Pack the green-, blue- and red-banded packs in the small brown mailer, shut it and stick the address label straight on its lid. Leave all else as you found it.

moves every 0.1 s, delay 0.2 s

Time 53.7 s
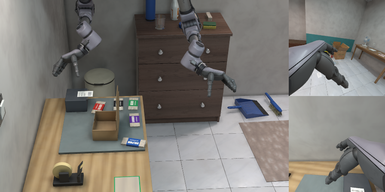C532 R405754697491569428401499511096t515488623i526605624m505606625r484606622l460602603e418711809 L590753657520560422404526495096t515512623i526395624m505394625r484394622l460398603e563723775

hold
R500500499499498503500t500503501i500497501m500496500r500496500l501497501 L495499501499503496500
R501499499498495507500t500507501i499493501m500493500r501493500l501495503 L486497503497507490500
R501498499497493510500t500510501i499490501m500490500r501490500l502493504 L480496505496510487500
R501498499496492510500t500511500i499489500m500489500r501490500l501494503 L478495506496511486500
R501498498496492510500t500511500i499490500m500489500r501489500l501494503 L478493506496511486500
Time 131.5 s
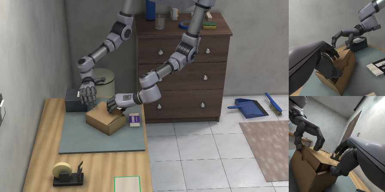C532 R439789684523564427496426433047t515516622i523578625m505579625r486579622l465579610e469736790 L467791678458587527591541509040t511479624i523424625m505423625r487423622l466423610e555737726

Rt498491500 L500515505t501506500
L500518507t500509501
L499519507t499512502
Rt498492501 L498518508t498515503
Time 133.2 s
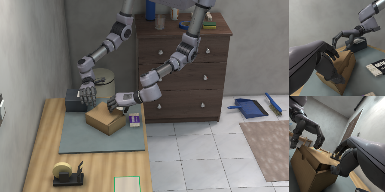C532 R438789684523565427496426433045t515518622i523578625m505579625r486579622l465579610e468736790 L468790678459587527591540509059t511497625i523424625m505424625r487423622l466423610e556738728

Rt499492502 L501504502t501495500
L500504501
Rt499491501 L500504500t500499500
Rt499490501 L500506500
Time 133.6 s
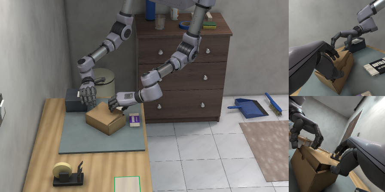C532 R438789684523565427496426433044t515519624i523578625m505579625r486579622l465579610e468736790 L468790680459587527591541509045t515483625i523424625m505423625r487423622l466423610e556738728

L500509499
Rt499489501 L500510499
L500510499
Rt499488500 L500509499
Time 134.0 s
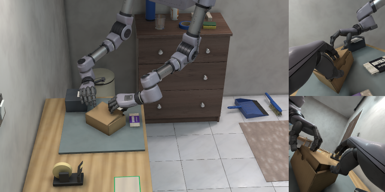C532 R438789684523565427496426433045t515519624i523578625m505579625r486579622l465579610e468736790 L468793679458587527591541509044t515483625i523424625m505423625r487423622l466423610e556737727

L500508498
Rt499487500 L500505499
L501503500
Rt498487500
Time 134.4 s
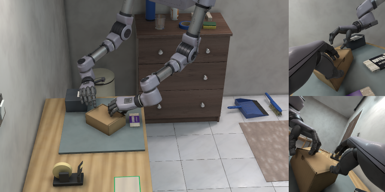C532 R438789684523565427496426433045t516518624i523578625m505579625r486579622l465579610e468736790 L468796679458587527591541508044t515483625i523424625m505423625r487423621l466423610e555737725

hold
R502501501t499494501i500499501m500498500r500498500 L501500501t500502500i500498500m500499500r500498500l500498500
R502489501t499502501i500495501m500494500r500495500l501496500 L501486501t500503500i500497500m500497500r500497500l499497500
R502478502499501500500t500507501i499492500m500491500r501492500l501493500 L501471500500500500500
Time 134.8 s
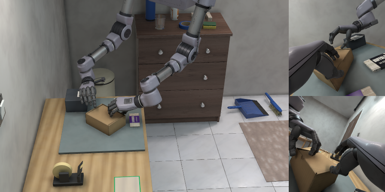C532 R438789684523565427496426433046t515517624i523578625m505578625r486579622l465579610e469736790 L468796679458587527591541508045t515483625i523423625m505423625r487423622l466423610e555737725

R503479505497505501500t500512500i499494500m500495500r500495500l502490500 L500469498499501503500
R505489510496509503500t500505500i499494500m500495500r500495500l501497500 L498475495499501507500
R510499520495511504500t500504500i500496500m500496500r500496500l501496500 L497484486498501511500
R513504530495512505500t501504499i500496499m500497500 L495490476496502514500
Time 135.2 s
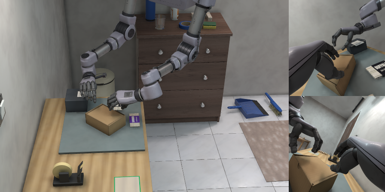C532 R439781686516563424493424436031t515524625i523570626m505571625r487572622l467571610e476739797 L467784678454585526589546507050t515485625i523421625m505420625r486420621l465420610e557738728

R515505536496513505500t500502500i500499500r500499500l500499500 L493492470495502516500
R514504535497513504500r500499500l500499500 L492492469496501515500
R509502521498508503500 L496496481498500509500
R503501507
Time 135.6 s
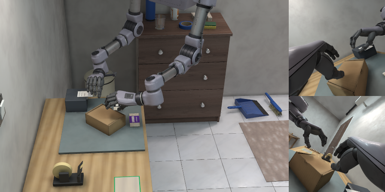C532 R444783700497559419487420442026t515526625i522568626m505568625r487568622l467569610e488740814 L464780666438575523577564502050t515485625i523421625m505420625r486420621l465420610e559736714

L499500500
R500500500
hold
hold
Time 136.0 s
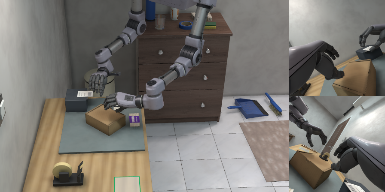C532 R445783702494558419487419443027t515526625i522568626m505568625r487568622l467569610e489740816 L463779664435573522575566501050t515485625i523421625m505420625r486420621l465420610e559735712

hold
B500502498
B501507492
B501515483
B502523474
B502531465
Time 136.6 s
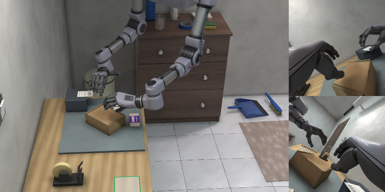C532 R445783703493558419486419443027t515526625i522568626m505568625r487568622l467569610e492740815 L463780664436573523575566500050t515485625i523421625m505420625r486420621l465420610e559735709

B503538456
B504544449
B505550442
B506556435
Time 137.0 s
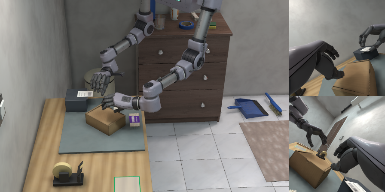C532 R447783703486558420480419445027t515526625i522568626m505568625r487568622l467569610e503740811 L461780664438573529575566493050t515485625i523421625m505420625r486420621l465420610e561735700

B507561430
B508563427
B508566424
B508569420
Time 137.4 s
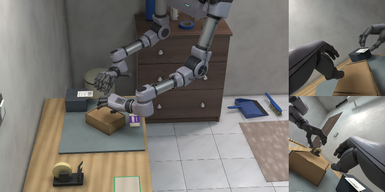C532 R451783705471558424470419449027t515526625i522568626m505568625r487568622l467569610e526740800 L457780663445573540572566479050t515485625i523421625m505420625r486420621l465420610e562735680

B508569419
B509569419
B509569420
R499500500 B509568421
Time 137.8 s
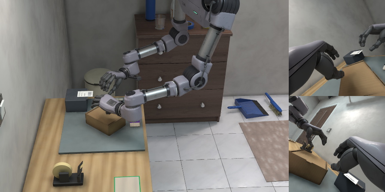C532 R456783705453558433459419458027t515526625i522568626m505568625r487568622l467569610e552740780 L452780663456573552565566462050t515485625i523421625m505420625r486420621l465420610e557735655

B508567423
B507562428
B507559431
B506553438
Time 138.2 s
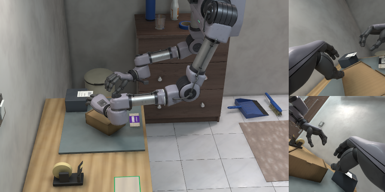C532 R460783705437558448449419470027t515526625i522568626m505568625r487568622l467569610e575740748 L446780665471573562553566446050t515485625i523421625m505420625r486420621l465420610e544735627

B505549443
B504543451
B503536458
B502528467
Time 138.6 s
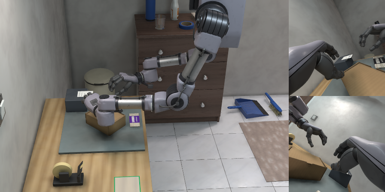C532 R464783704429558460445419480027t515526625i522568626m505568625r487568622l467569610e584740727 L442780667483573566542566438050t515485625i523421625m505420625r486420621l465420610e532735612

B501520476
B501513485
B501506493
hold
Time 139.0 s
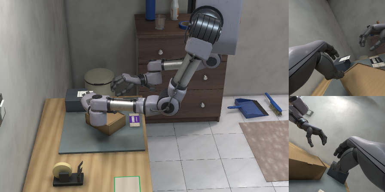C532 R465783703425558467443419486027t515526625i522568626m505568625r487568622l467569610e587740716 L440780669489573567536566434050t515485625i523421625m505420625r486420621l465420610e526735606

hold
hold
hold
hold
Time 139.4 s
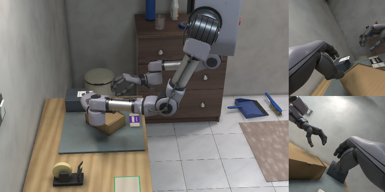C532 R465783703425558468443419486027t515526625i522568626m505568625r487568622l467569610e586740716 L440780669490573568536566434050t515485625i523421625m505420625r486420621l465420610e526735606

hold
R485506508501505500500
R470512516503510499500
R463513519504512498500
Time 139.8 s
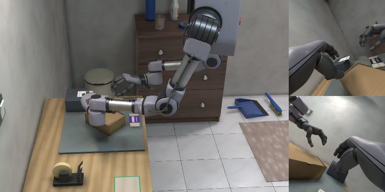C532 R463784704424558470443419487027t515526625i522568626m505568625r487568622l467569610e584740716 L440780669490573567536566434050t515485625i523421625m505420625r486420621l465420610e526735606

R464513518504513498500
R465512518504512497500
R466511517504511496500
R479506511503507497500
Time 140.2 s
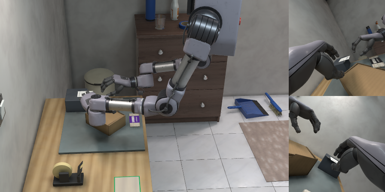C532 R447790713423562488438422493027t515526625i522568626m505568625r487568622l467569610e569740718 L440780669490573567536566434050t515485625i523421625m505420625r486420621l465420610e526735606

hold
hold
hold
hold
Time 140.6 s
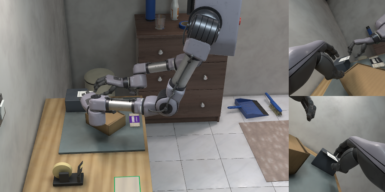C532 R442792716424564494436424495027t515526625i522568626m505568625r487568622l467569610e564739718 L440780669490573567536566434050t515485625i523421625m505420625r486420621l465420610e526735606

hold
hold
R500499500
hold
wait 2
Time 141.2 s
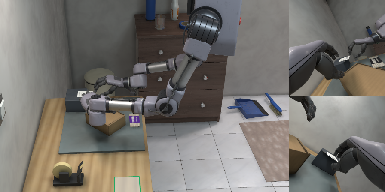C532 R442791716424564494436423495027t515526625i522568626m505568625r487568622l467569610e564739718 L440780669490573567536566434050t515485625i523421625m505420625r486420621l465420610e526735606

R489501499
R479501499500501500500
R474501498
R477502498
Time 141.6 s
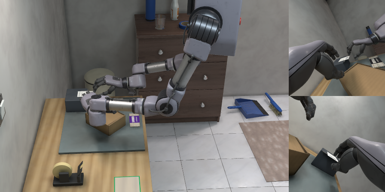C532 R437792716424564495436423495027t515526625i522568626m505568625r487568622l467569610e559738719 L440780669490573567536566434050t515485625i523421625m505420625r486420621l465420610e526735606

R487501499
R496501500
R500501499
hold
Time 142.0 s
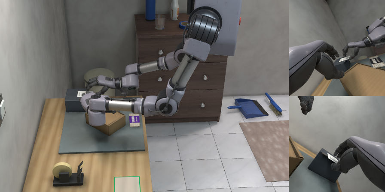C532 R431792715424564495436423496027t515526625i522568626m505568625r487568622l467569610e551736720 L440779669490573567536566434050t515485625i523421625m505420625r486420621l465420610e526735606

hold
hold
Rt500505500i500495500m500496500r500497500l501496500
Rt500507500i499493500m500495500r500495500l501494500
Rm500495500l501494500
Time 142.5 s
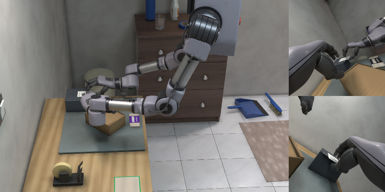C532 R431792715424564495436423496027t515526625i522568626m505568625r487568622l467569610e551736720 L440780669490573567536566434050t515485625i523421625m505420625r486420621l465420610e526735606

Rt500506500i499493500m500494500r500495500l501494500
Rt500506500i499493500m500494500r500495500l501494500
Rt500506500i499493500m500494500r500495500l501493500
Rt500506499i499492499m500494499r500495500l501493499
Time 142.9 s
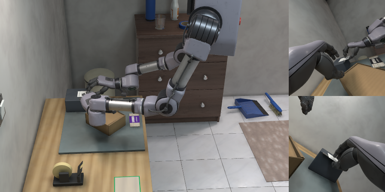C532 R431792715424564495436423496011t515534625i522559626m505561626r488562622l469561610e551736720 L440780669490573567536566434050t515485625i523421625m505420625r486420621l465420610e526735606

Rt500506499m500494499r500495500l501494499
Rt500504500i500497499m500495500r500495500
Rt500503499i500496499m500501500r501494500l501497500
Rt501507498i499494498m500500499r501493500l501496500
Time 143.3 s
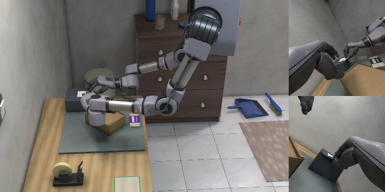C532 R431792715424564495436423496000t515539625i521554626m505554625r488556622l471553609e551736719 L440780669490573567536566434050t515485625i523421625m505420625r486420621l465420610e526735606

Rt502511496i499491497m500499498
Rt502512495i499490496m500497498r500497499
R503499500t502513496m500497499r500496498 L497503495500499499500
R508494500 L491508487499498498500
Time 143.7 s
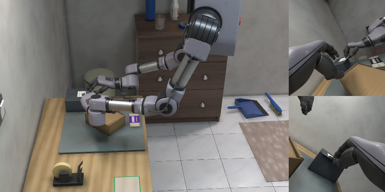C532 R431792715423564495436423496000t515540625i521553626m505554625r489551623l471549609e551736719 L440780669490573567536566434050t515485625i523421625m505420625r486420621l465420610e526735606

R512488500t501511496r500497499 L492509482499498498500
R511479500 L499504484500499499500
R510473501m500496498 L506498493501500501500
R511472501i499492497 L512493508501501502500
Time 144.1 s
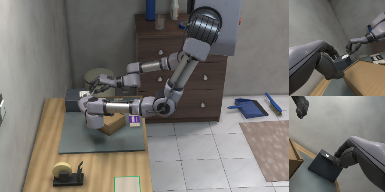C532 R434788715424564495436424495000t515542624i521552626m505555625r489548621l472549609e559738716 L437782664490574567539565434050t515485625i523421625m505420625r486420621l465420610e523734602

R511473500500497501500 L511492514500501502500
R511478496500492501500 L505496509
R512485489500488501500
R513493480499484500500
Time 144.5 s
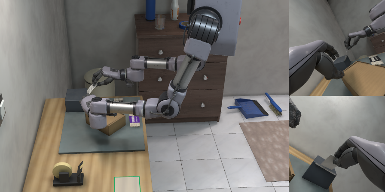C532 R439776715423564492437423493000t515542624i521552626m505554625r489548621l472549609e568740709 L442780666489573567536566434050t515485625i523421625m505420625r486420621l465420610e528736604

R515498474499482500500
R516501470499482500500
R516504466499482500500
R516505464499482501500
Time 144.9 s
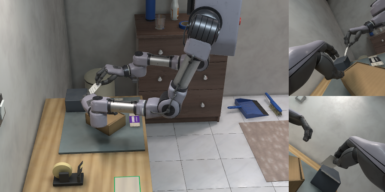C532 R445773705427563473440423479000t515542624i521552626m505554625r489548621l472549609e571740710 L441780666489573567536566434050t515485625i523421625m505420625r486420621l465420610e528736604

R515505463498481501500
R512505463498482500500
R508507462499481500500
R503508461499481499500
